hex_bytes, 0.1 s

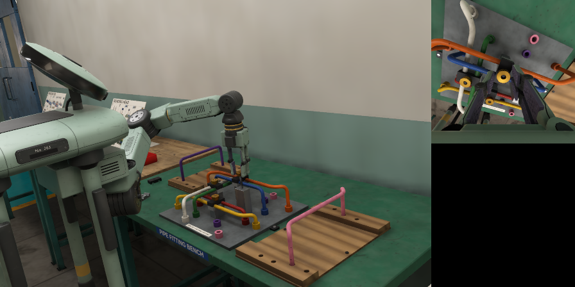R 15 516 1469, 0 100 0, 86 0 -51, 34. Base. Camera 652, -4 27 96, 99 13 0

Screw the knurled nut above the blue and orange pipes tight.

8008008007FC7FA55AB6A800800800
